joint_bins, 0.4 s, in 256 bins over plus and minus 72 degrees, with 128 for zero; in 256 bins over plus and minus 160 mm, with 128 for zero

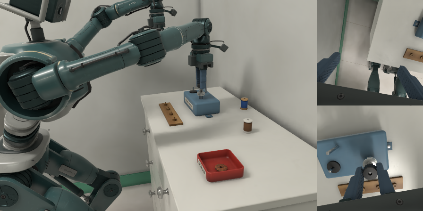R joints 104 4 -97 49 -75 95 -137, 574 -32 112, -1 -1 -100, 4 -100 1, 25. L joints 133 43 -114 80 -61 103 -146, 482 280 245, 0 0 -100, 0 -100 0, 110. Torso joints 243. Base. Camera 259 -879 371, 16 92 -35, 98 -19 -7

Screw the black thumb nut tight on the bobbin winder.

129 128 125 128 131 127 212 0 128 128 128 128 128 128 128 255 128 128 128 128
